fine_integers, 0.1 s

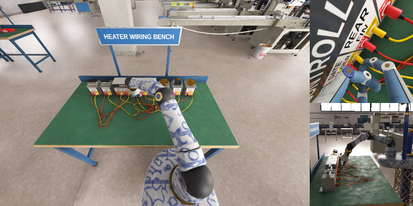R 704 315 51, 45 -2 -89, -89 -2 -45, 18, tips 0 28 101, 8 9 144, -8 8 144. Base. Head 0 49. Camera 16 151 711, 66 0 -75, 0 -100 0
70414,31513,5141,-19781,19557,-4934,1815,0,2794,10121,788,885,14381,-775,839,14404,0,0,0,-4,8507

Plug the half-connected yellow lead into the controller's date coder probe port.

71161,31386,4997,-19689,19503,-5022,315,0,2794,9921,-425,-98,13577,415,-161,13581,-2,0,3,5,8510
